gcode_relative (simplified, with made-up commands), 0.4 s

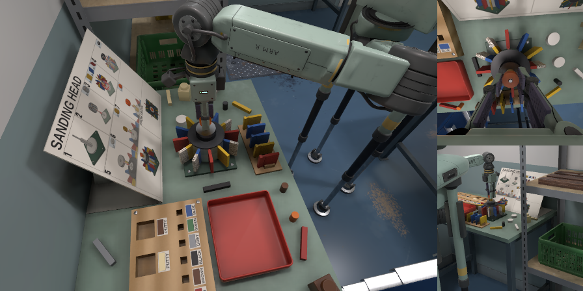R 731 -87 949, 0 0 -100, -48 -88 0, 29. Base. Camera 939 286 1392, -34 -51 -79, -83 56 0

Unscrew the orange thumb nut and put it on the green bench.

G91 G1 X-0.4 Y-0.4 Z1.3 A0.1 B0.1 C50.6 S19.9
